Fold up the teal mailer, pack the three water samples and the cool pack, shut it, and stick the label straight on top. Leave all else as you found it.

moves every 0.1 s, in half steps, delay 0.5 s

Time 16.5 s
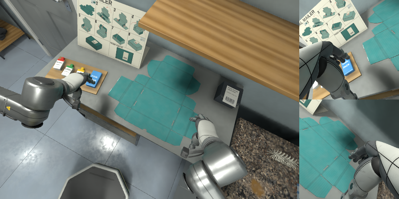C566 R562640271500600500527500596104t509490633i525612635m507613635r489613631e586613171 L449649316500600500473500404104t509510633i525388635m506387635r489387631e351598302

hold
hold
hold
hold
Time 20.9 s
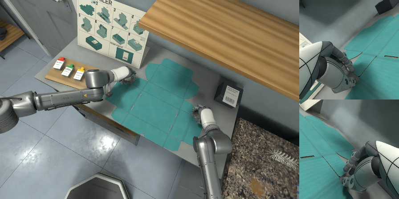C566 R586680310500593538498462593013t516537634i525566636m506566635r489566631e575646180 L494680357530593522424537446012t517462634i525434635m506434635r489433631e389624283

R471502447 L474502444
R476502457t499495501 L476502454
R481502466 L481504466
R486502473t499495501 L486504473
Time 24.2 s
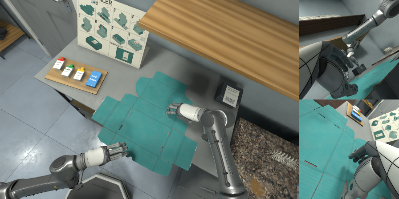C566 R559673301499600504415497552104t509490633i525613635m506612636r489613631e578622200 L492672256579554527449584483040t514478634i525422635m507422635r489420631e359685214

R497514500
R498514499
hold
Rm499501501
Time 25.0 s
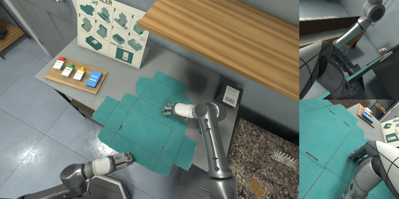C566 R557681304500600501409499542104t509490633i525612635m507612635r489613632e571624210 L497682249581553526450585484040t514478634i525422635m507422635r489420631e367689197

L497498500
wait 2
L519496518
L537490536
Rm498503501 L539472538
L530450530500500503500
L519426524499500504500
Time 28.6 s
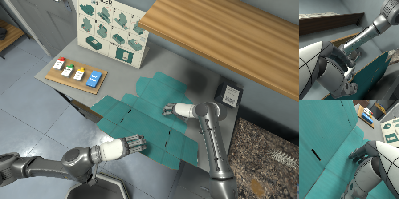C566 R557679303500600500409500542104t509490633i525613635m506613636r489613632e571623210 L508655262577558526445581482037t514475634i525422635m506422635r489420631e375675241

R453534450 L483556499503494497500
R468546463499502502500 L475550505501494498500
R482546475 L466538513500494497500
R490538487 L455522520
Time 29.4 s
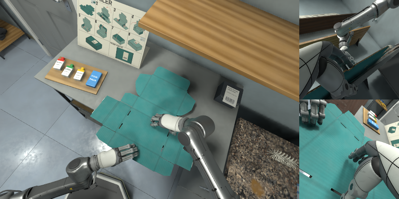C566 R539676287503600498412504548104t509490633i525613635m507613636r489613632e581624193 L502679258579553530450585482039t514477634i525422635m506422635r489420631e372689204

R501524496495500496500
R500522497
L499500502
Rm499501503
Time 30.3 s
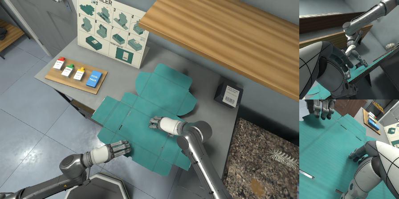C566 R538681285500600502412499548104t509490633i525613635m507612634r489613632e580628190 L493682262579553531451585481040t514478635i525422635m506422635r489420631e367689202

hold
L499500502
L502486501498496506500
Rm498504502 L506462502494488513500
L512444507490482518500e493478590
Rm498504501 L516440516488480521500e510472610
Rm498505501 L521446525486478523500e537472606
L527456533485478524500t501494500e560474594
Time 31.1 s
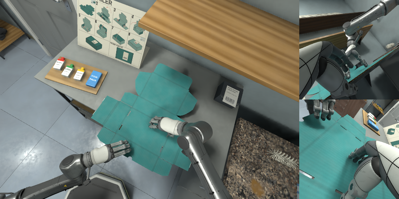C566 R538681285499600502412498548104t509490633i525613635m507612636r489613632e580628190 L493682262579553531450585480039t514477634i525422635m506422635r489420631e367689202

L531466541485480524500t501492500e574474580
L533478548485480524500t502489500e582472568
Rm499505501 L534492549482480524500t503485499
L533504548482482524500t503482499e575468554
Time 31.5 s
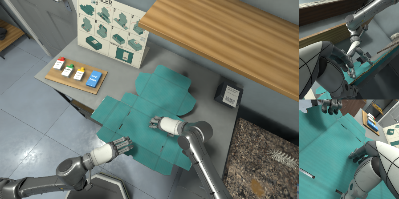C566 R538681285499600502412498548104t509490633i525613635m507611636r489613632e580628190 L495672264568564536444577469043t513481634i525422635m506422635r489420631e367685218

Rm499506501 L527510543482484522500t503481498e557460560
Rm500505501 L517514535482486519500t503482498e545462553
Rm501504501 L514516527486488514500t503484497e536472535
L510516519491492511500e525480523
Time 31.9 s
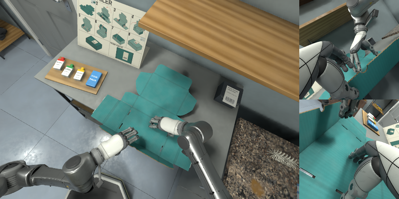C566 R538681285499600502412498548104t509490633i525613635m506612635r489613632e580628190 L501666273547580537438560450049t512487635i525422635m506422635r489420631e381680235

Rm502504502 L506516515494494508500t502488498e512482520
Rm502503502 L503514513496496505500e505484519
L502514510496498502500t501493499e501488514
L502514510496498502500t501495499
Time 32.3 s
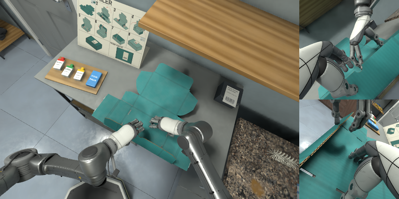C566 R538681285499600502412498548104t509490633i525613635m505614635r489613632e580628190 L505669280532590530436544437041t514479635i525422635m506422635r489420631e393672246

Rm503502501 L502516510t501496499
Lt500498499
Lt500499500
hold
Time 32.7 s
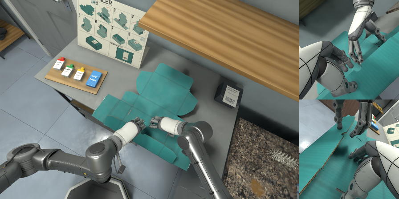C566 R539681285499600502413498549104t509490633i525613635m505614635r489613632e580628190 L507672283524593527437536431034t515472634i525422635m506422635r489420631e397668251

Rm504502501 Lt500500501
Rm504501501 Lt500501501
Lt500502501
Lt499503501
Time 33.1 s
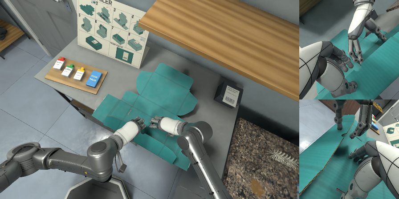C566 R539681285499600502413498549104t509490633i525613635m505614635r489613632e580628190 L507673283522594525437534430034t515472633i525422635m506422635r489420631e398667252

Lt499504501
Rm504500502
Lt499505501
Lt499506501
Lt499507501
Rm504500502 Lt499507502
Rm504499502 Lt499507502
Lt499507501
Lt499506501
Rm504499503
hold
Rm504498503 Lt500502500
Lt500501500
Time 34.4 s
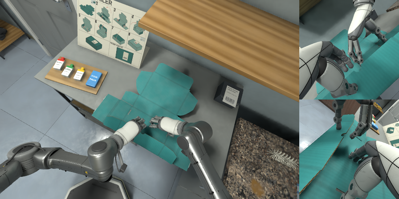C566 R539681286499600502413498549104t509490633i525613635m506614635r489613632e580628190 L507672283523594525437534430039t514477634i525422635m506422635r489420631e398667252

Rm504498502
Lt500499500
Rm504498501
Lt500499500
Lt500498500
hold
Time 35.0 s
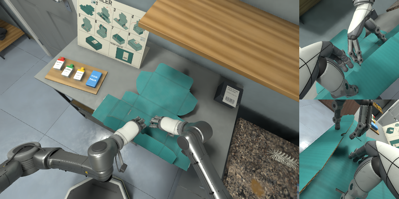C566 R538681286499600502413498549104t509490633i525613635m506613635r489613632e580628190 L507673283522594525437534430042t514480635i525422635m506422635r489420631e398667252

Lt500497500
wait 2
L489494504497508503500t501496499
L474462500490520509500
Rm504497502 L456438500488530511500
L438436503491534511500t500497500
L424448507495534506500
L416464511497530500500e400464529
L410482511501524496500t500501500
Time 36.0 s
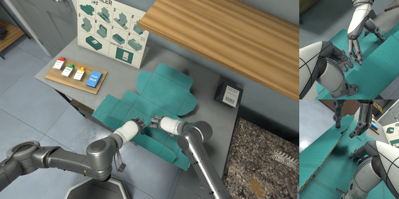C566 R539681286499600502413498549104t509490633i525613635m507614635r489613632e580628190 L505671283521595522433530432040t514478634i525422635m506422635r489420631e397666253

L407498511503518490500t500502500
Rm503497503 L406508510503514487500
L406512510506512487500
L427510507505510488500
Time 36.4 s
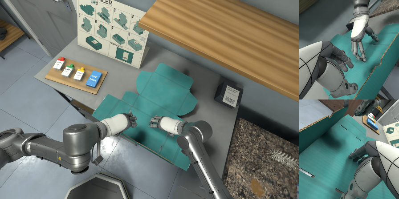C566 R538681286499600502413498549104t509490633i525613635m507613635r489613632e580628190 L492659284519597513417523448037t514475634i525422635m506422635r489420631e386657263

Rm503497502 L465506505
Rm503498502
hold
hold
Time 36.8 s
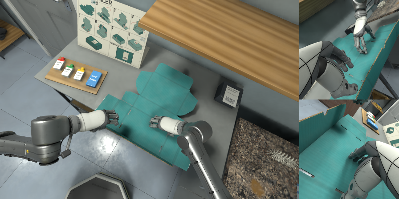C566 R538681286499600502413498549104t509490633i525613635m507613635r489613632e581628190 L473658286528595513413530460039t514477634i525422635m506422635r489420631e361655261

L498500499
hold
L497502497
hold
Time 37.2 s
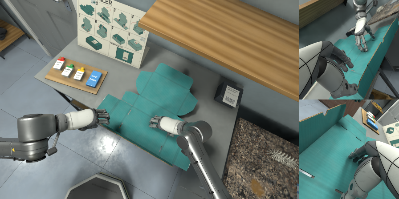C566 R538681286499600502413498549104t509490633i525613635m507612635r489613632e581628190 L466660287532594513414535464039t514477634i525422635m506422635r489420631e348654256

hold
hold
Rm502498502 L508534499504490495500t499504500i500496500m500496500r500497500
L517568498506482489500t499505500i500495500m500495500r500495500
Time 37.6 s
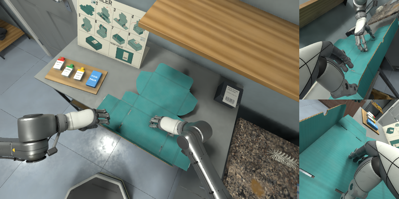C566 R538681286499600502413498549104t509490633i525613635m507613635r489613632e581628190 L466660287532594513414534463039t514477634i525422635m506422635r489420631e348654256

L520576501506484487500
L520566507506488489500
L522542518504498493500
L523518529501510496500
L523502535500522497500
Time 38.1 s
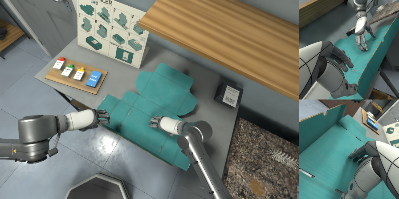C566 R538681286499600502413498549104t509490633i525613635m507613635r489613632e580628190 L466663287532593515415536461041t514478634i525421635m506421635r489420631e349658253

L526494532498530499500
L529492524497534500500
L530492520496536499500
L533490514497536497500
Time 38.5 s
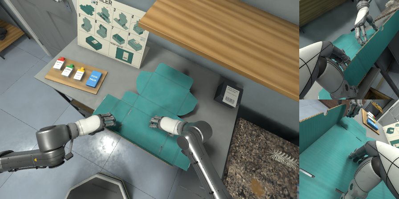C566 R538681286499600502413498549104t509490633i525613635m506613635r489613632e580628190 L471676289538590520421543456049t513482634i525417635m507417635r489416631e354670241

Rm503498501 L535490508497534497500
L537492499496534499500
Rm503499502 L538492495496536499500t500498500
L539490488494536501500
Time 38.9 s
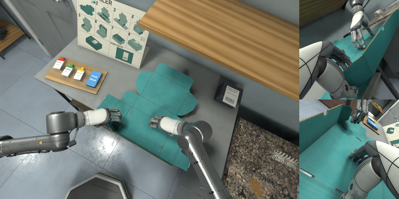C566 R538681286499600502413498549104t509490633i525613635m506613635r489613632e580628190 L478676295542590512414543473050t513483634i525417635m506417635r489416631e353657256

L539490481493534502500
L540492471489534501500
L535494464486532501500
L526496462485528503500t500497500
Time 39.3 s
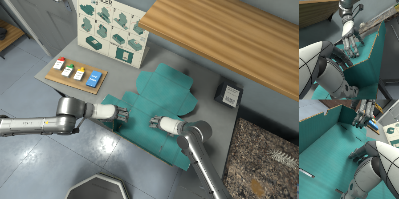C566 R538681286499600502413498549104t509490633i525613635m506613634r489613632e580628190 L485674296544590498410544495050t513483634i525417635m506417635r489416631e357638271

L519498464486526504500
L514502465487522503500
L510504469490518502500
L504504477492514504500
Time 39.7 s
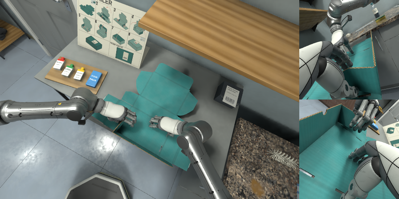C566 R538681286499600502413498549104t509490633i525613635m506613635r489613632e581628190 L494673291541590483411544516050t513483634i525417635m506417635r489416631e369629279

L500502482493510502500e519498503
Rm503498503 L498504483496506502500
L499500489496506502500
L500468513
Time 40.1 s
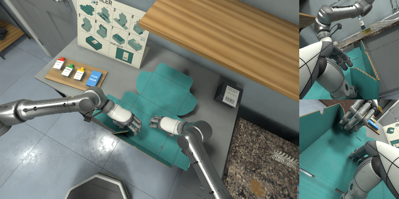C566 R538681286499600502413498549104t509490633i525613635m507613635r489613632e581628190 L498673284535588468414544528049t513482634i525417635m506417635r489416631e380632279

L500434541
L492424563
L483436574500498500500t500501500
Rm503497502 L476452582503492497500e503464513
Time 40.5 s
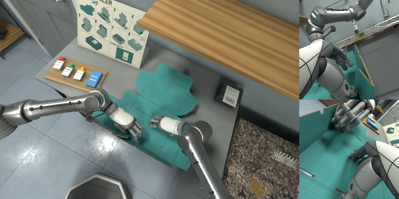C566 R538681286499600502413498549104t509490633i525613635m507613635r489613632e581628190 L499674278530587460417544533048t513481634i525417635m506417635r489416631e383633279

L474468588506484492500
L472486594510474488500
L475498593511466483500
L475506593513462482500
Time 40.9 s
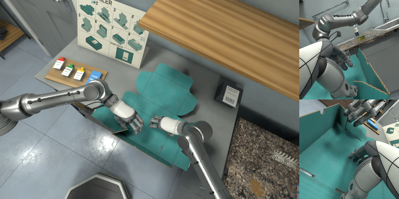C566 R539681286499600502413498549104t509490633i525613635m507613636r489613632e581628190 L499663285529586458417544534048t513481634i525417635m506417635r489416631e386627282

L475510593513460482500e468518492
Rm502497501 L477512593513460482500
L481516591514462483500
L489526582513466485500
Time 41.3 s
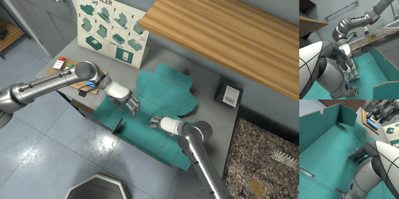C566 R538681286499600502413498549104t509490633i525613635m507613636r489613632e581628190 L494656305538586466416547527049t513481634i525417635m506417635r489416631e383622283

L499536570510474488500
L513548550506484492500
Rm503498503 L524558530503492497500
L530564520
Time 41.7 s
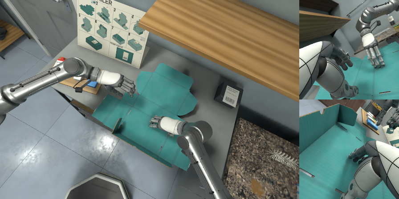C566 R538681286499600502413498549104t509490633i525613635m507613636r489613632e581628190 L491657323554583483418556510049t513482634i525417635m506417635r489416631e376626281

L528560516
L518538507
hold
hold
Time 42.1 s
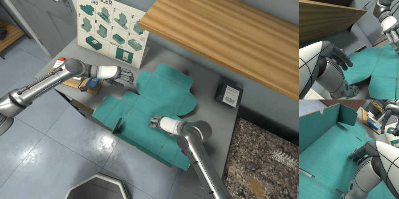C566 R538681286500600502413499549104t509490633i525613635m506613634r489613632e581628190 L490664342564577502423564496049t513482634i525417635m506417635r489416631e381633279

hold
hold
hold
L500498500
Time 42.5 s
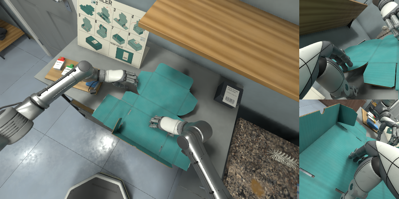C566 R538681286499600502413498549104t509490633i525613635m507613635r489613632e581628190 L496676346564576503424564496049t513482634i525417635m506417635r489416631e394636277

hold
hold
hold
L506500484e493502499
L514502470e485508496
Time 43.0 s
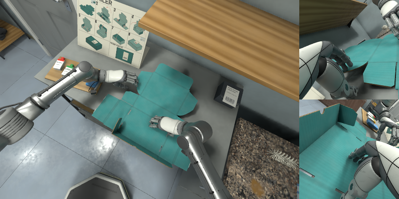C566 R538681286499600502413498549104t509490633i525613635m507613635r489613632e581628190 L496676346564577504423564496049t513482634i525417635m506417635r489416631e394636277

Rm502497502 L515502466e487512494
L514498467500502500500e489508494
L504488467503508503500e487498503
L499476463506514505500
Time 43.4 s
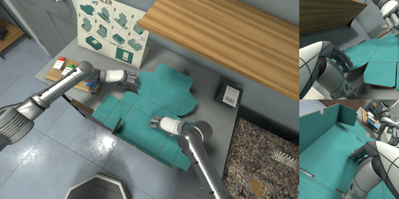C566 R538681286499600502413498549104t509490633i525613635m507613635r489613632e581628190 L496676346564577504423564495049t513482634i525417635m506417635r489416631e395636277

L500468459506518508500
Rm499500503 L504464454506522508500
L512466448508522509500t501496500
Rm498501503 L523470444508522512500
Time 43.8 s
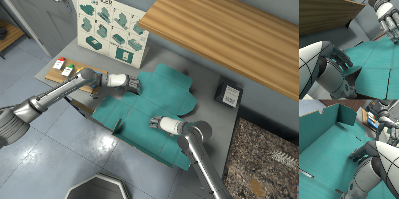C566 R538681286499600502413498549104t509490633i525613635m508612635r489613632e581628190 L499676339563577504423564497051t513484634i525417635m506417635r489416631e390638276

L536478444508520512500t501494500
Rm498501502 L542484452508516512500
Rm498501502 L547496459505510509500e536476509
L550506468502504507500
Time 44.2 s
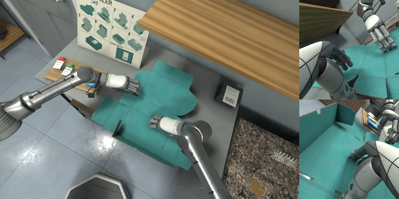C566 R538681286499600502412498548104t509490633i525613635m509610635r489613632e581628190 L498668331559581500420558512053t513486634i525417635m506417635r489416631e385634279

Rm497501501 L546516479
L540522486502500501500
L531524494
L523522498
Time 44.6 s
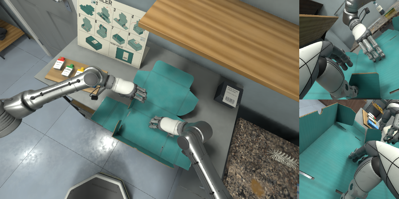C566 R538681285499600502412498548104t509490633i525613635m508612636r489613632e581628190 L506664320551586498417549527049t513482634i525417635m506417635r489416631e388629281

Rm497501502 L514520502t500499499
hold
L476476504t500501499
Rm497502502 L446442505t500501500
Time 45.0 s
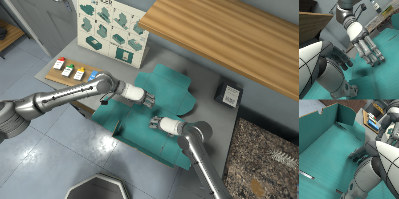C566 R538681285499600502412498548104t509490633i525613635m507612635r489613632e581628190 L516668315548587498416547528048t513481634i525417635m506417635r489416631e396627281

Rm496502502 L431424511t500502500e431462521
L430426509498500499500t500502501e432462516
L422448500495496496500e415478505
L409474487494492495500
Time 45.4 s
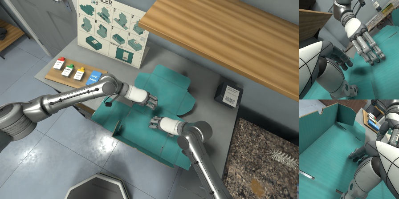C566 R538681285499600502412498548104t509490633i525613635m507612635r489613632e581628190 L518671315548587498416547528047t514479633i525417635m506417635r489416631e401629279

L400496477492490494500
L399510471492488491500
L401518469491488490500
Rm496503501 L402520468491488492500e396516456
